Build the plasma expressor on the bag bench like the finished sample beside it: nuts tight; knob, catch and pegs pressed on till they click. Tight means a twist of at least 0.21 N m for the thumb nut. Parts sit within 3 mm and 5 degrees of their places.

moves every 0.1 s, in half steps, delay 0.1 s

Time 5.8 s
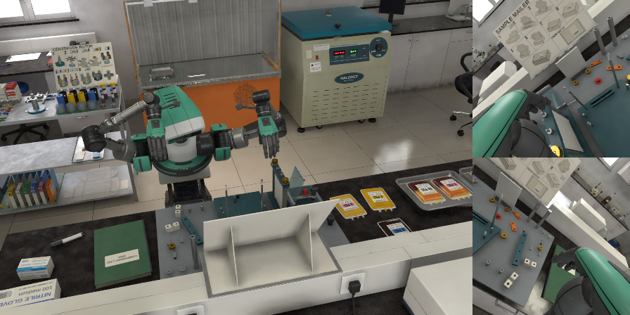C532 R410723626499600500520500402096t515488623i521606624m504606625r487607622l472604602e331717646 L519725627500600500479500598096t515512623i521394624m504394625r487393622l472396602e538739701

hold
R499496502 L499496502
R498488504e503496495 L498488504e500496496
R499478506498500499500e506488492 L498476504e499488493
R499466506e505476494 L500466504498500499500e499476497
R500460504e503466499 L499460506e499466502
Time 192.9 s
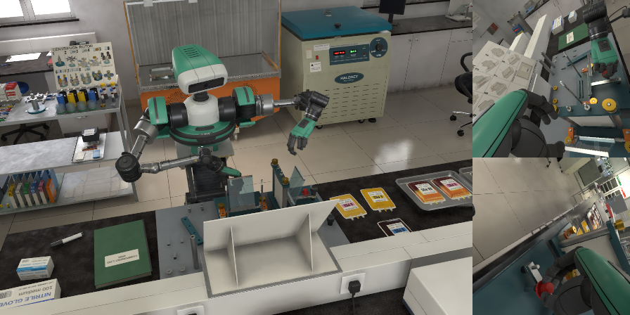C532 R485775620514595473589500546009t515533624i524557625m506557625r490544556l478542551e375736612 L552720616499600501574500568035t515478625i524428625m506428625r490460566l478461560e576707704

R500506500514500491500
R499508497513500493500
R498508499
R500508500
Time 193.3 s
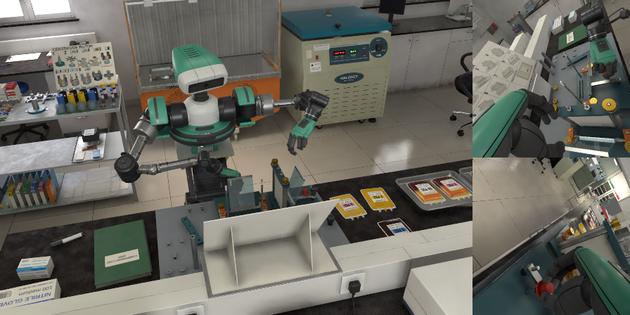C532 R485776620517596479589494546009t515533624i524557625m506557625r490544556l478542551e373737613 L552720616499600501574500568035t515478625i524428625m506428625r490460566l478461560e576707704

R499508502
R500508500t502521492m499490495
R500508500t503524490i498490496m499488494
Rt503527489i498489495
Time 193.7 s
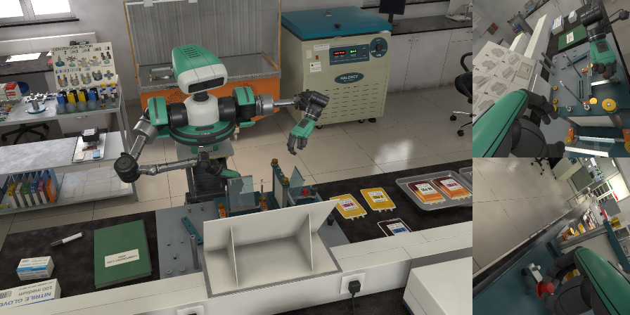C532 R485777620518596479589493546009t514533624i524557625m506557625r490544556l478542551e373738613 L552720616499600500574500568035t515478625i524428625m506428625r490460566l478461560e576707704

Rm500487494
hold
hold
hold
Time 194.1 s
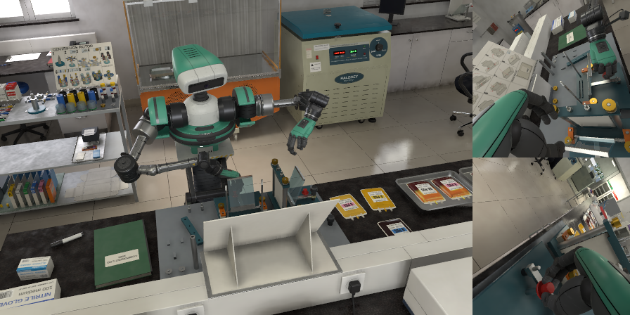C532 R485777620518596479589493546009t513533624i524556624m506557625r490544556l478542551e373738613 L552720616499600501574500568035t515478625i524428625m506428625r490460566l478461560e576707704

hold
R501506498
R502506501t505526489m499486493
R499506502
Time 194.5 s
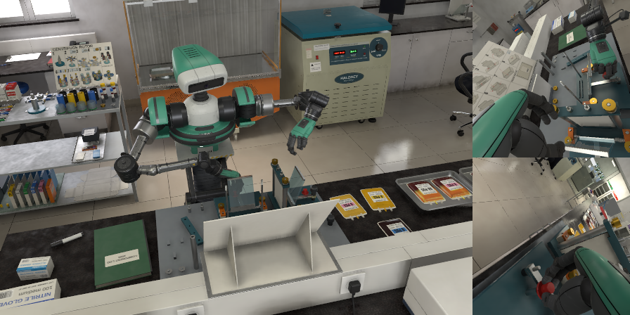C532 R485777620518596479589493546008t513533624i524556624m507557625r490544556l478542551e373738613 L552720616499600501574500568035t515478625i524428625m506428625r490460566l478461560e576707704

hold
R497506501
R496506500
Rt506526489
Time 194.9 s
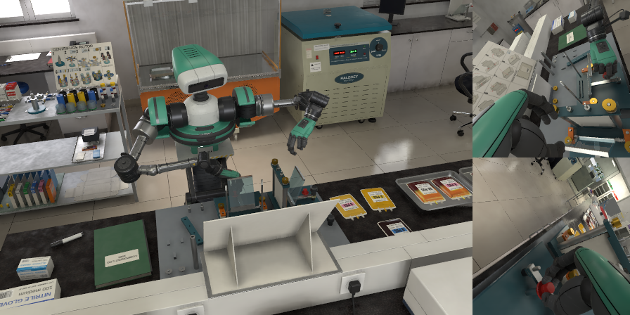C532 R485777620518596479589493546008t513533624i524556624m507557625r490544556l478542551e373738613 L552720616499600501574500568035t515478625i524428625m506428625r490460566l478461560e576707704

R499506497
R500506496
R502506496
R503506499
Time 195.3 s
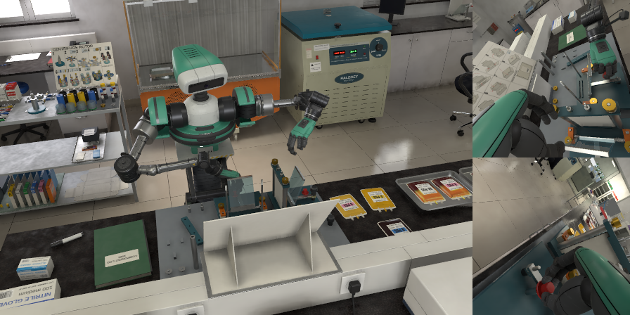C532 R485777620518596479589493546009t514534624i524557624m507557625r490544556l478542551e373738613 L552720616499600500574500568035t515478625i524428625m506428625r490460566l478461560e576707704

R504506502
R500506504t506526489i497489496m498486492
R497506505
R495506504
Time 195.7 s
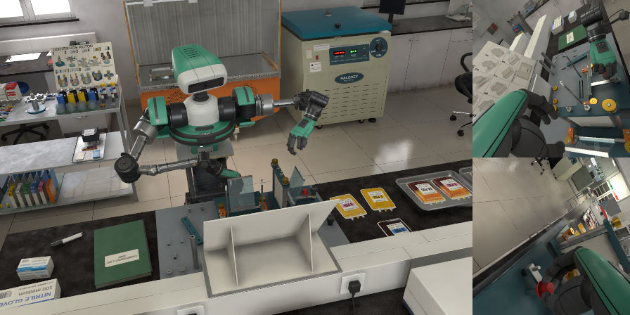C532 R485777620518596479589493546009t513533624i524556624m506557625r490544556l478542551e373738613 L552720616499600501574500568035t515478625i524428625m506428625r490460566l478461560e576707704

R496506500
R497506496502500501500
Rm501488494
R501506498
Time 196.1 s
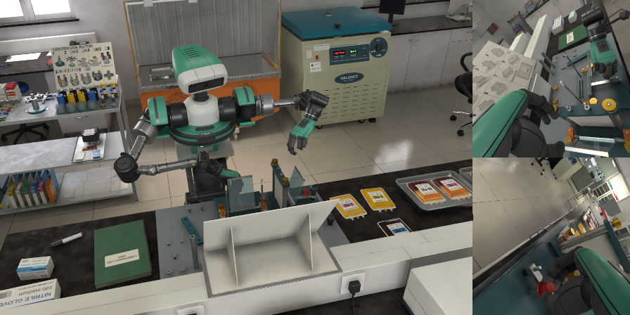C532 R485777620518596479589493546008t515534624i524557624m504556624r490544556l478542551e373738614 L552720616499600501574500568035t515478625i524428625m506428625r490460566l478461560e576707704

hold
hold
R502502501
R502498501
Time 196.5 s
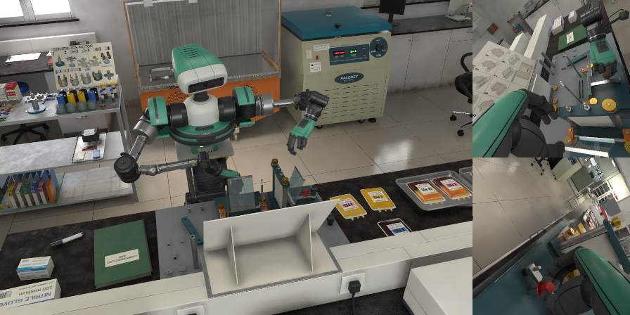C532 R485777620518596480589493546008t515534624i524557624m505556624r490544556l478542551e373738613 L552720616499600501574500568035t515478625i524428625m506428625r490460566l478461560e576707704

R500486500
R500476500t503523491i497489496m500490496
R500484500t501517494i497491497m501493497
R500500500
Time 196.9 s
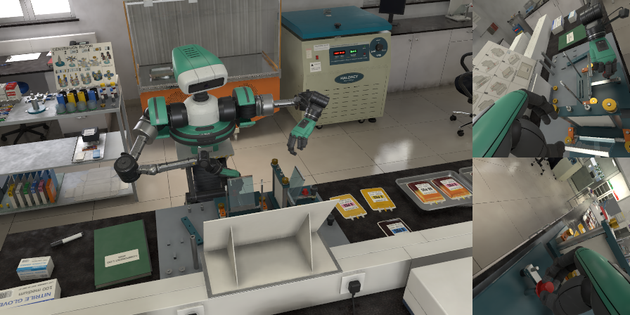C532 R485774620518596480589493546008t517534624i524558625m505556624r490544556l478542551e373737613 L553720616499600501574500568035t515478625i524428625m506428625r490460566l478461560e576707704

R500508500i498490496
Rt500518494
hold
hold
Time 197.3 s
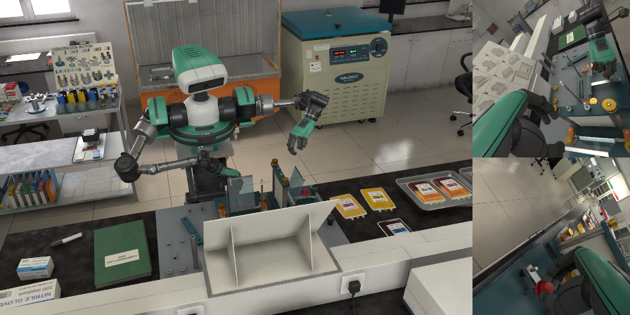C532 R485775620518596480589493546009t517533624i524558625m506556625r490544556l478542551e373737613 L552720616499600501574500568035t515478625i524428625m506428625r490460566l478461560e576707704

R501498498508500502500
R502496496515500506500
R503494495520500508500t499518494
R501496494520500508500
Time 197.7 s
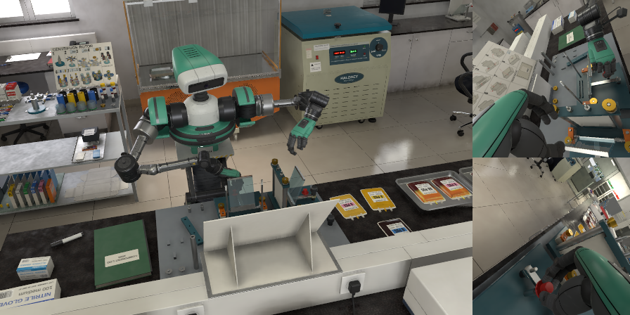C532 R485774620516597485589492545009t517533624i524558625m506556625r490544556l478542551e374737613 L552720616499600501574500568035t515478625i524428625m506428625r490460566l478461560e576707704

R501502494519500507500
R502508496513500505500m499493497
R501508498t499519493i498491497
hold
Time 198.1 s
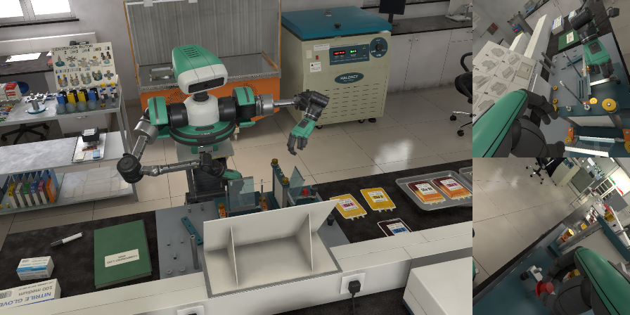C532 R486775620511599496589491544009t516533624i524558625m506556625r490544556l478542551e377737612 L552720616499600501574500568035t515478625i524428625m506428625r490460566l478461560e576707704

hold
hold
R499492502502508501500
R498486504502520501500
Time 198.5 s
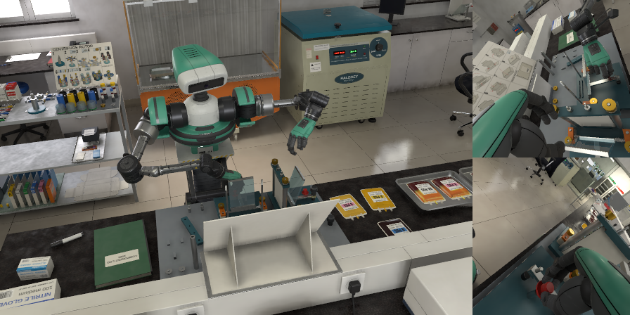C532 R485775620511599497589491544009t515533624i524557625m505557625r490544556l478542551e377737612 L552720616499600501574500568035t515478625i524428625m506428625r490460566l478461560e576707704

R499486506500534500500
R498494508499548502500e484492501
R499500511499558502500
R497502510500566500500
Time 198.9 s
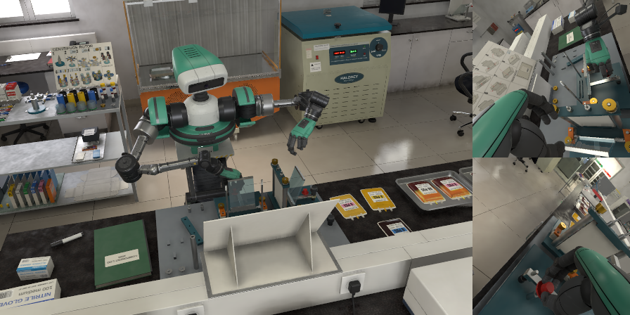C532 R485773621510599495597492525009t515533624i524557625m505557625r490544556l478542551e375736612 L552720616499600501574500568035t515478625i524428625m506428625r490460566l478461560e576707704

R497500510500570500500t501520493i497490496m500490496
R499498506500572500500t502523491i497488495m500489495
R501498503500572500500t502526490i497487495m500488494
R502498501500572500500
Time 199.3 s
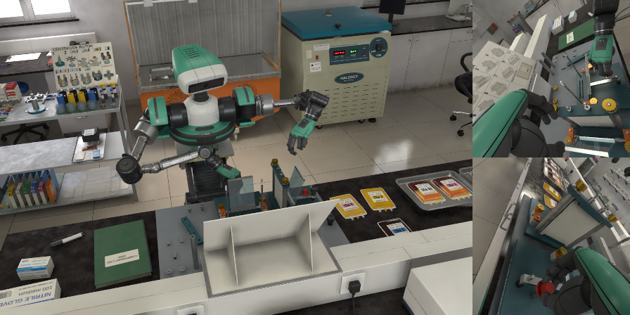C532 R484773622506599491598493479009t514533624i523557625m506557625r490544556l478542551e376740613 L552720616499600501574500568035t515478625i524428625m506428625r490460566l478461560e576707704

R503498499500572500500t502526489
R501498498499572502500
R502498496499572502500
R501496494499572502500e579516505
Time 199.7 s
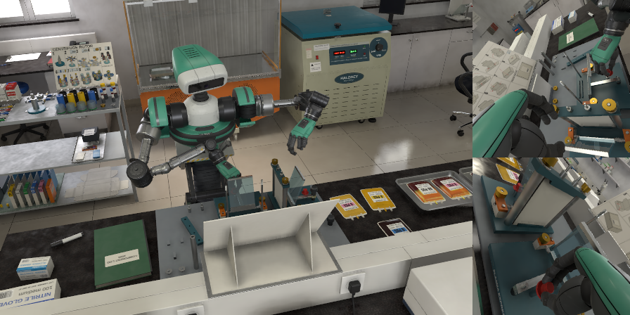C532 R485773622501599490576492435009t514534624i524557625m506557625r490544556l478542551e386746614 L552720616499600501574500568035t515478625i524428625m506428625r490460566l478461560e576707704

R502496492500566500500
R502498492501560503500
R504500493501550503500e556486497
R503500495501538503500e543436470
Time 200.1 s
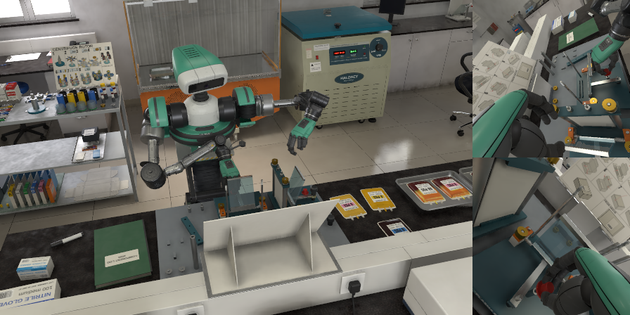C532 R485773620497599491540493408008t515534624i524557625m506557625r490544556l478542551e400749616 L552720616499600501574500568035t515478625i524428625m506428625r490460566l478461560e576707704

R500508496499522502500e522430466
R497520496500510500500e507460481
R498518499t501522491i498488495m500490495e500490496
Rt500517494i498490496m500492496
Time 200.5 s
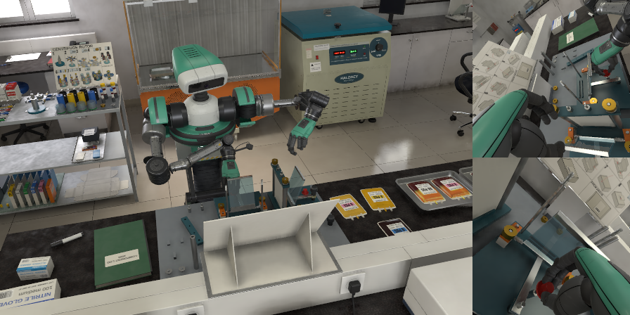C532 R485775620494599491522493403008t515534624i524557625m506557625r490544556l478542551e406740612 L553720616499600501574500568035t515478625i524428625m506428625r490460566l478461560e576707704

hold
Rt501517494i497491496
hold
R500502500
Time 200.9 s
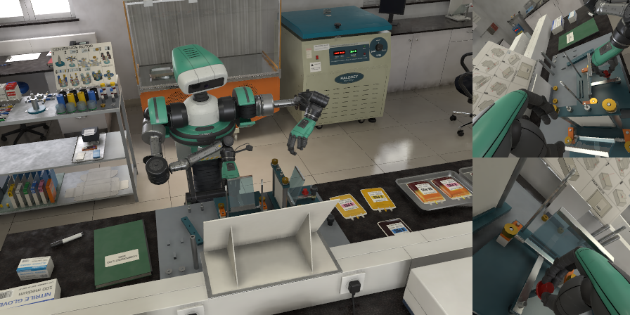C532 R485775619494599491522493403009t513533624i524557625m506557625r490544556l478542551e405739611 L552720616499600501574500568035t515478625i524428625m506428625r490460566l478461560e576707704

R502506501
R502508501
R502508501
R500508500
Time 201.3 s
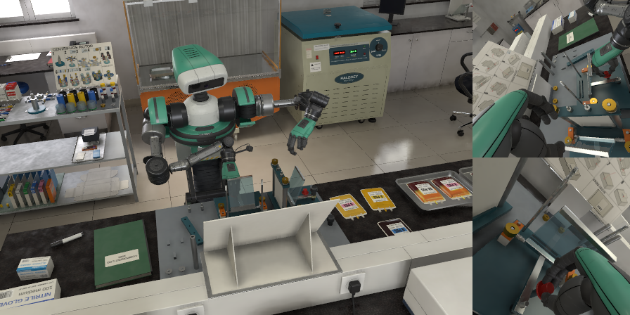C532 R485777619494599492522493403009t513533624i523557625m506557625r490544556l478542551e406740611 L552720616499600501574500568035t515478625i524428625m506428625r490460566l478461560e576707704

R500508500
Rt503518494
R500502500
hold
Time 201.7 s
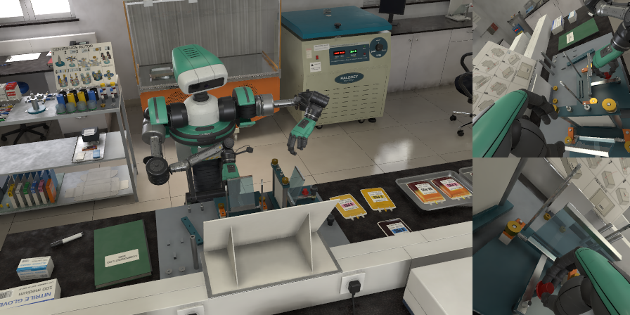C532 R485778620494599492522493403009t513533624i523557624m506557625r490544556l478542551e405740612 L552720616499600501574500568035t515478625i524428625m506428625r490460566l478461560e576707704

hold
hold
R500502500
R500506500
R500512500
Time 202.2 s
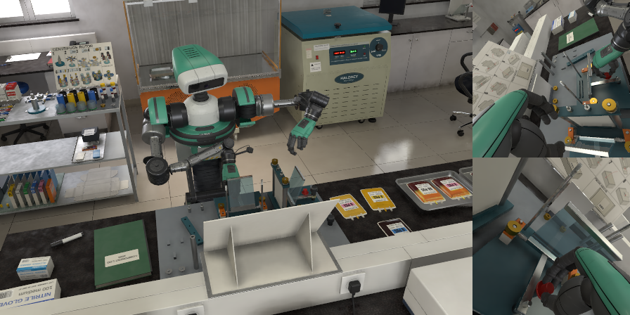C532 R485778620494599492522493403009t514533624i523557625m506557625r490544556l478542551e405740612 L552720616499600501574500568035t515478625i524428625m506428625r490460566l478461560e576707704

R500514500
R499518502t503520493
R499526502t504523492i498490496m499490496
R498530499502500501500t504526489i498489496m499488494
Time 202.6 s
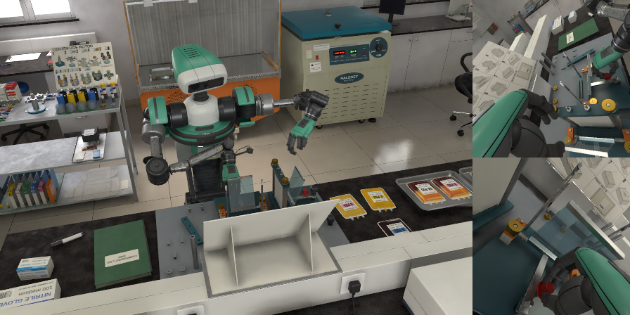C532 R485779620495599491522492403009t513533624i523557624m506557625r490544556l478542551e405741612 L552720616499600500574500568035t515478625i524428625m506428625r490460566l478461560e576707704

R498534499t505527489
R498536499
R498534499
R498526499
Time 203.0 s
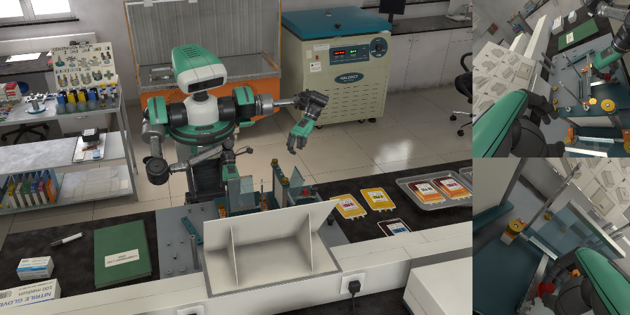C532 R486780620496599491521492403009t512533624i523557624m506557624r490544556l478542551e405741612 L552720617499600500574500568035t515478625i524428625m506428625r490460566l478461560e576707704

R498516499
R498508499
R498502499
R498498499
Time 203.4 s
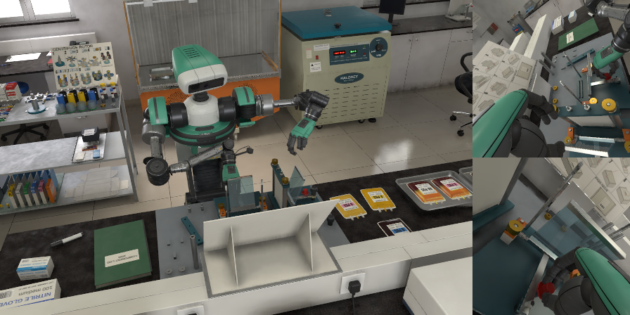C532 R485779620495600492522493403009t513533624i523557624m506557625r490544556l478542551e405742612 L552720616499600501573500568035t515478625i524428625m506428625r490460566l478461560e576707704

R498496499
hold
Rt504524491m500489495
Rt504526489i498488495m500488494
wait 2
R500500500
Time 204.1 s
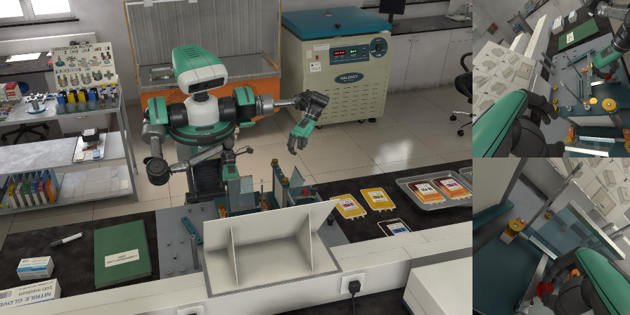C532 R485779620495600492522493403009t513533624i524557625m507557625r490544556l478542551e405741612 L552720616499600501574500568035t515478625i524428625m506428625r490460566l478461560e576707704

R500502500t503520493i498491497m499490496
Rt501507498i499497499m500497499
Rt500499500i500501500m500501500
Rt500499500i500501500
Rt500499500i500502500m500502500
Rt500498500i500502500m500503500
Rt500495500i500506500m500508500r500499501l500499501
Rt501493500i500507500m500509500r500499502
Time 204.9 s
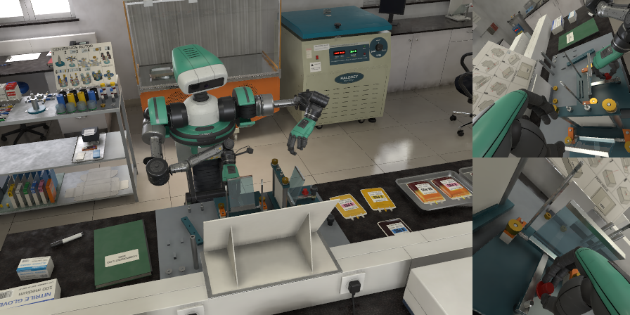C532 R485779620495600492522493403014t513531624i524559625m506559625r490544556l478542551e405742612 L552720616499600501574500568035t515478625i524428625m506428625r490460566l478461560e576707704

Rt502493500m500506500r500498506l500499504
Rt501498500i500503500r500499504l501499504
Rt501501500r500498507l501499506
hold
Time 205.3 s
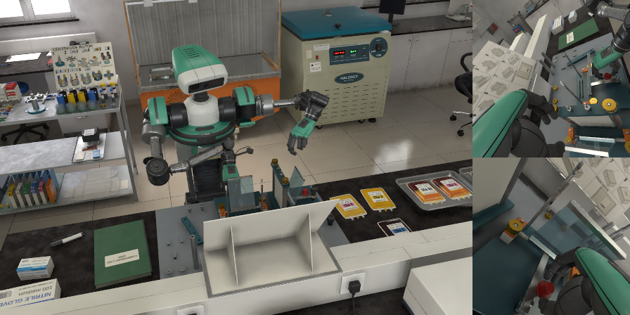C532 R485779620495600492522493403028t515524624i524566625m507567625r490541560l478540554e405742612 L552720616499600501574500568035t515478625i524428625m506428625r490460566l478461560e576707704

Ri500501500r500499504l500499504
Rl500500502
hold
Rr500500501
R500488500e502490496 L508510493t500505500i500495500m500495500
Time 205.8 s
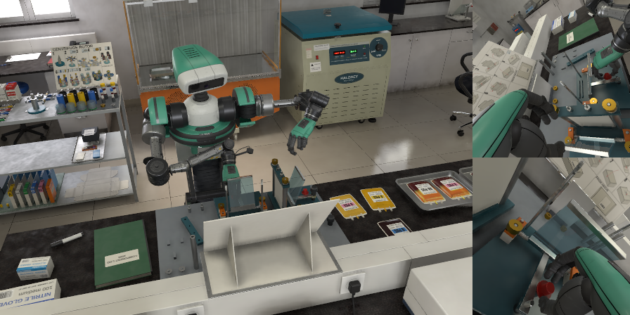C532 R485779620495600492522493403027t515526624i524567625m507567625r490540565l478539559e405742612 L552720616499600501574500568035t515478625i524428625m506428625r490460566l478461560e576707704

R500468500e506476489 L522530480t500506500m500494500
R490452502500498500500e497454480 L539554464
R469448504500494500500e477444475 L553576451
R441452501500490500500e440452476 L564588443
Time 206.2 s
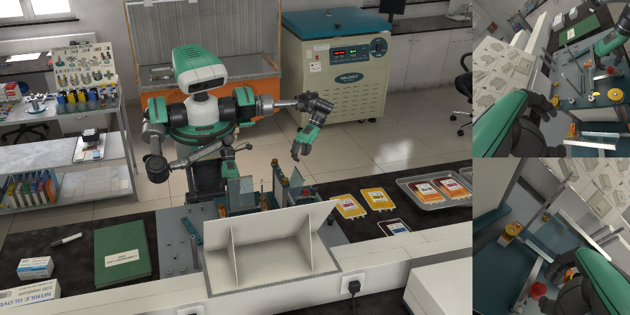C532 R484773620495600492523493403027t515526624i524567625m507567625r490540566l479539559e406737610 L558727611499600501574500568045t515483625i524424626m506423625r490460566l478461560e576708703

R414458491503484499500e400466484 L569598437
R404456468503478499500e365468495 L573602434499500497500e496514442
R407452440503472499500e344460509 L571606433
R416448423504468500500e339456529 L570606435
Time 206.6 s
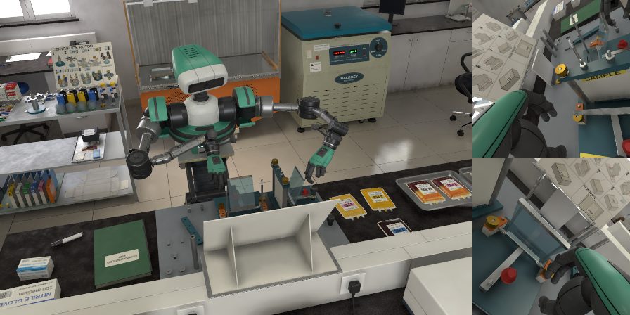C532 R468764617497600492535494406027t515526624i524567625m507567625r490540566l479539559e388729607 L572747598499600501574500568046t515484625i524423625m506422625r490460566l478461560e576711693

R420444416504464500500e342456548 L567608440
R415440420504462500500e349456566 L557602451
R404440430503460499500e362458584 L542594463
R394440440503460499500e373460596 L526578475
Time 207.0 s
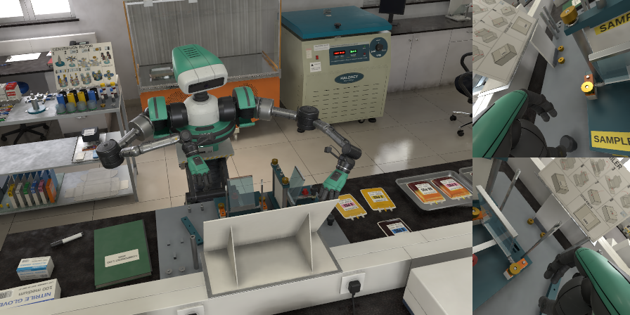C532 R452753601498600495557497418027t515526624i524567625m507567625r490540566l479539559e357720616 L584767587499600501574500568046t515484625i524423625m506422625r490460566l478461560e572716677

R388442451503460499500e392462604 L514558487
R386444459504460500500 L505538494
R385442461504460500500
R384444462504462500500
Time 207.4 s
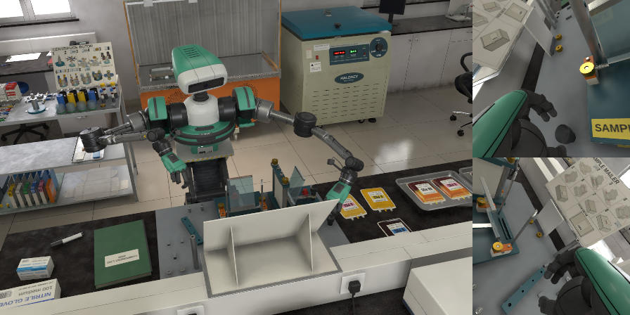C532 R430741591500600497577498436027t515526624i524567625m507567625r490540566l479539559e335713635 L587777584499600500574500568046t515484625i524423625m506422625r490460566l478461560e568720670

R385444465504464500500
R386444468504466502500
R388446469504468502500
R397450469504474502500
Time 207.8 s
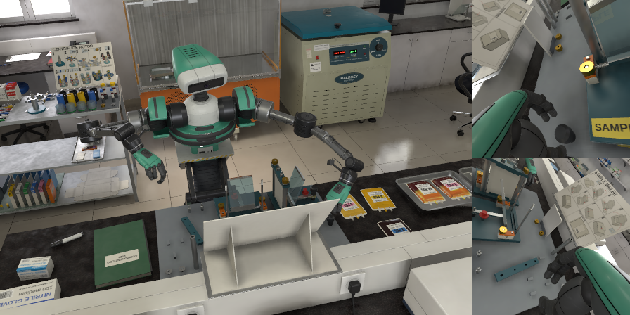C532 R407730584501600499590499456027t515526624i524567625m507567625r490540566l479539559e328709648 L587778584500600500574500568046t515484625i524423625m506422625r490460566l478461560e568721669

R410458474504480502500
R430468479501484503500
R449476485501490503500
R469484491501494503500
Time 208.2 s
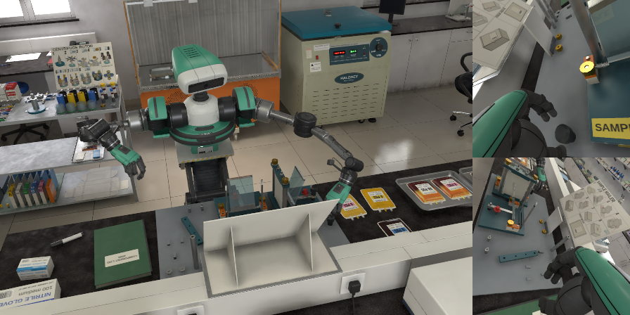C532 R390722579501600500595499468027t515526624i524567625m507567625r490540566l479539559e327708650 L587777584500600500574500568046t515484625i524423625m506422625r490460566l478461560e568721669

hold
hold
hold
R499500502
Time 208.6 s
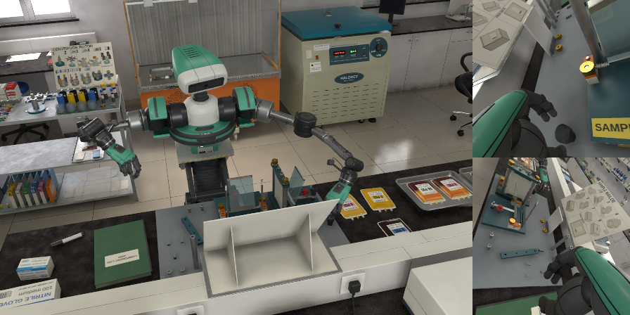C532 R387721578500600500595500469027t515526624i524567625m507567625r490540566l479539559e328708649 L587778584500600500574500568046t515484625i524423625m506422625r490460566l478461560e568721669

L499502502
L499516502
L499532502
L499538502
L500532500t500495500i500503500m500503500
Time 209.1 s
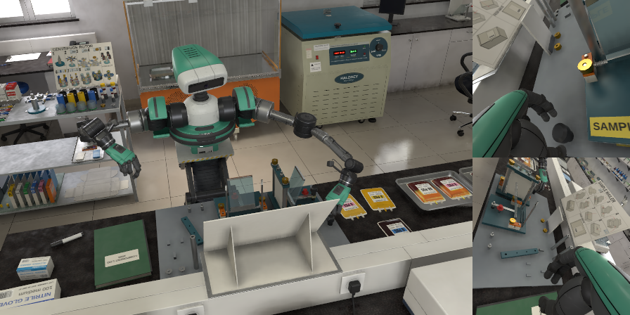C532 R387721578500600500595500469027t515526624i524567625m507567625r490540566l479539559e327708649 L587781584500600500574500568046t515484625i524423625m506422625r490460566l478461560e568722669

L500518500t500493500i500505500m500505500
Lt500493500i500505500m500505500
Lt500495500i500506500m500505500
Lt500495500i500506500m500505500
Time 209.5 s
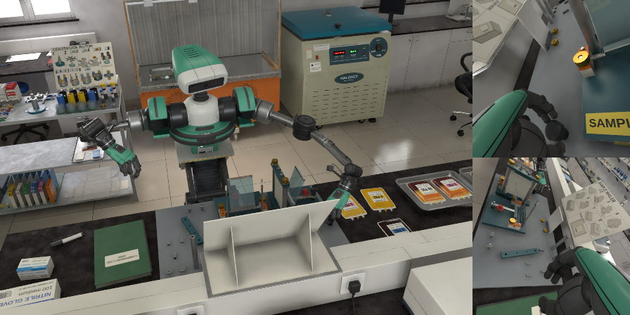C532 R387721578500600500595500469027t515526624i524567625m507567625r490540566l479539559e327708649 L587785584500600500574500568035t515478625i524428625m506427625r490460566l478461560e567724668

Lt500496500i500506500m500505500
Lt500495500i500506500m500505500
Lt500500499i499500500m500505500
L499500502m500502500
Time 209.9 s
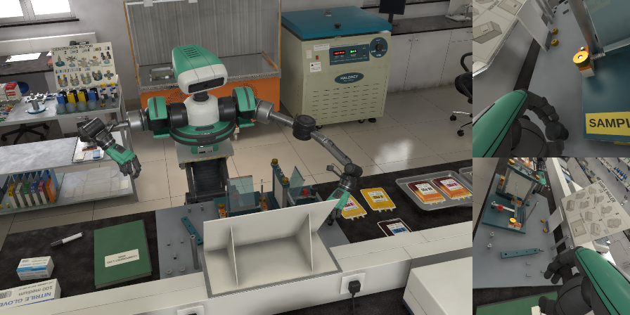C532 R387721578500600500595500469027t515526624i524567625m507567625r490540566l479539559e327708649 L587785584500600500574500568027t515475625i524433626m506432625r490460566l478461560e567724668

Lt501487497i499507498m500504498r500500499l501500499
Lt502476494i499513497m500508497r500500497l501500497
Lt502477494m500508497
L500496500m500509497r500500497l501500497
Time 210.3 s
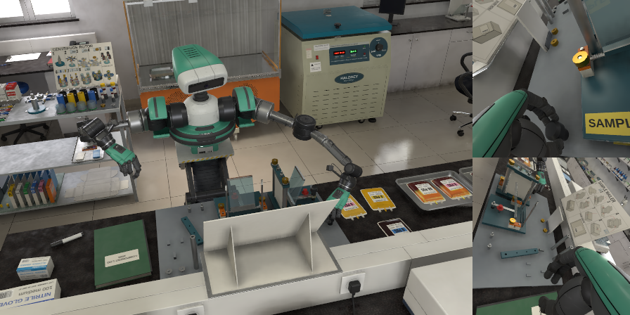C532 R387721578500600500595500469027t515526624i524567625m507567625r490540566l479539559e327708649 L587785584500600500574500568024t515473624i524434626m506434625r490460565l479461559e567724669

L497482501t502480494i498512496m500509496r500500497l501500497
L493464501500502500500r500500497
L484440505500504500500r500500497l500500498
L469422511500508500500t502479494r500500497l500500498
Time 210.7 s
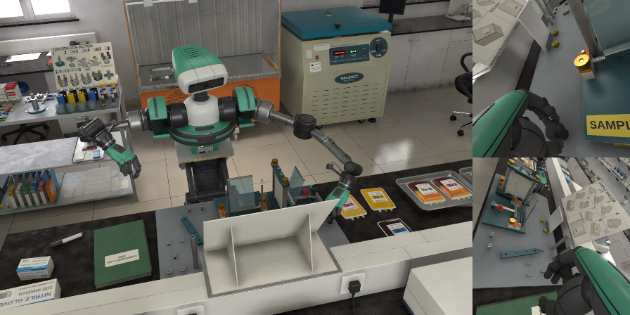C532 R387721578500600500595500469027t515526624i524567625m507567625r490540566l479539559e328708649 L586782584500600500574500567024t515473624i525434626m506434625r490460561l480461555e568722670

L451406520500512500500
L435396525499514502500r500499498l500499498e523462548
L424392528499518502500t502476492i497513496m499510496
L418392532502520501500t503473491i497514496m499511496r499499498
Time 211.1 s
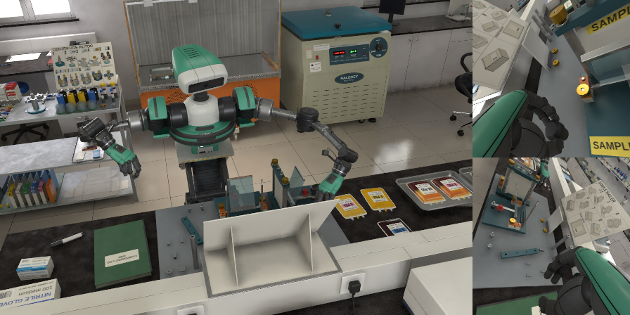C532 R387721578500600500595500469027t515526624i524567625m507567625r490540566l479539559e328708649 L577765588500600500578500562024t515473624i525434625m506434625r491460558l479461553e572716678

L414392532502522501500t503471489i497516495m499512495r499499499l500499499
L413394534502522501500
L412398535501524503500t503472490r500498499l500499499
L410404539501526503500
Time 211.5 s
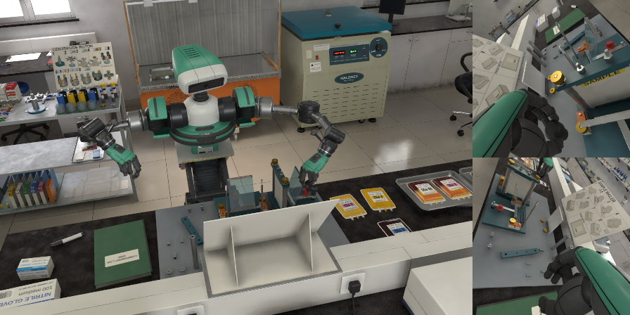C532 R387721578500600500595500469027t515526624i524567625m507567625r490540566l479539559e328708649 L561744595500600500586500550023t515472624i524434626m505434625r490459557l478459551e574711684

L404414542501526503500e500478500
L397430546502526501500e500480504
L394460553502526501500
L390494560502528501500
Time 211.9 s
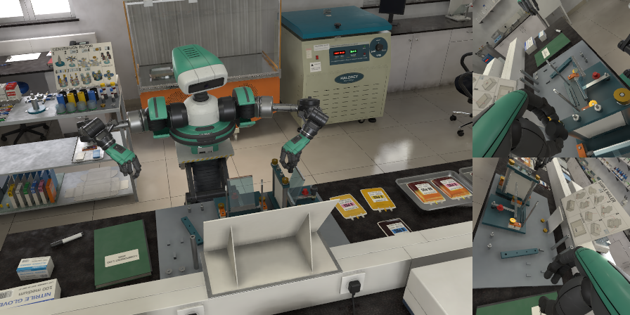C532 R387721578500600500595500469027t515526624i524567625m507567625r490540566l479539559e328708649 L542727603500600500594500535023t515472624i524434626m505434625r490457556l478459551e574707685

L392528565501526503500
L395550567501524503500
L398566566501522503500
L399574560501522503500
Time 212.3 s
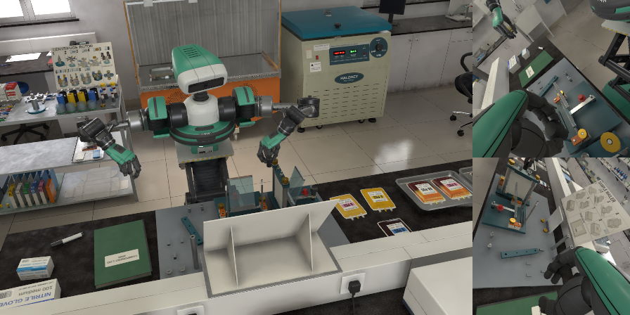C532 R387721578500600500595500469027t515526624i524567625m507567625r490540566l479539559e327708649 L521731616501600500598499518023t515472624i524434626m505434625r490457556l478459551e575708689

L399582551501520503500
L402588541501518503500e498516483
L409592532499516502500
L424590521499514502500
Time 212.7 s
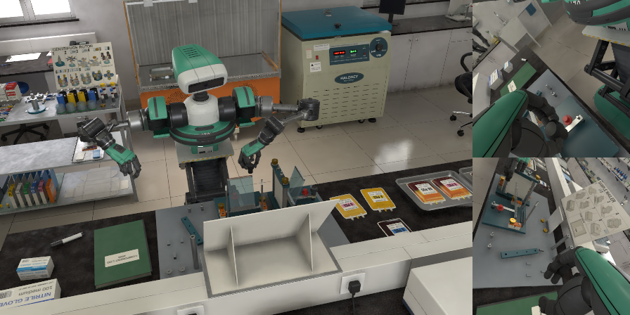C532 R387721578500600500595500469027t515526624i524567625m507567625r490540566l479539559e327708649 L502747627501600501600499504023t515472624i524434626m505434625r490457556l478459551e575711689

L443582513500510500500
L463570506500506500500
L482554500
L494540499499502502500
